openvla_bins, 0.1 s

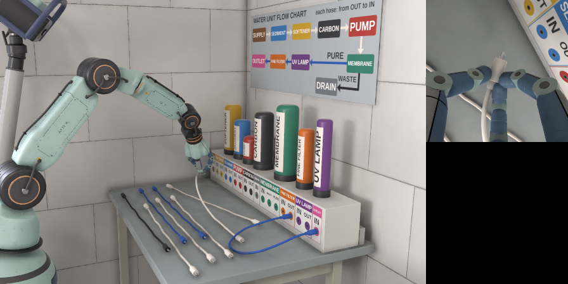R -36 104 1643, 20 76 62, 82 22 -53, 6, tips 0 -15 145, 4 8 144, -6 7 142. Base. Camera 523, 0 -98 -20

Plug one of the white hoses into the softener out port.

127 128 135 128 142 133 31 128 127 129 129 128 129 127 129 129 128 128 128
